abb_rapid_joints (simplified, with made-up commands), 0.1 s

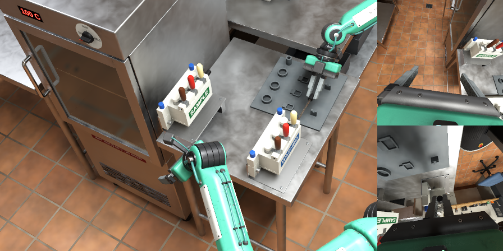R joints 112 47 -124 112 -39 41 -65, 517 -101 981, -10 69 -72, -99 -14 1, 14. L joints 115 76 -94 110 80 -75 36, 611 443 1167, 64 0 -77, 0 -100 0, 110. Torso joints 602. Camera -56 895 2398, 47 -37 -80, -75 -64 -15
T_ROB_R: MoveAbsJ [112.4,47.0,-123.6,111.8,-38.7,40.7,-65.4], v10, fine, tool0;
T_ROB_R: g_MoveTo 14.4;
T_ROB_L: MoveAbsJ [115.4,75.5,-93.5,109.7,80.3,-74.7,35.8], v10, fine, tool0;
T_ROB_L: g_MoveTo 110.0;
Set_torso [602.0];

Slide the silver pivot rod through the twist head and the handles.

T_ROB_R: MoveAbsJ [112.2,43.7,-123.1,112.5,-39.4,37.6,-62.2], v200, fine, tool0;
T_ROB_R: g_MoveTo 0.0;
